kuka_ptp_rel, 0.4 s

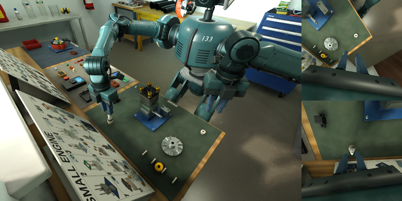R joints 106 14 -115 61 -65 80 33, 581 -104 78, -1 0 -100, -14 99 0, 25. L joints 111 59 -88 114 -71 103 -86, 386 248 187, -1 0 -100, -59 81 0, 25. Torso joints 264. Base. Camera 791 319 528, -56 -49 -67, -67 74 2

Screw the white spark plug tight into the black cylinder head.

R: PTP_REL {A1 -0.59, A2 -0.24, A3 -0.30, A4 0.09, A5 -0.42, A6 -0.64, A7 0.04}
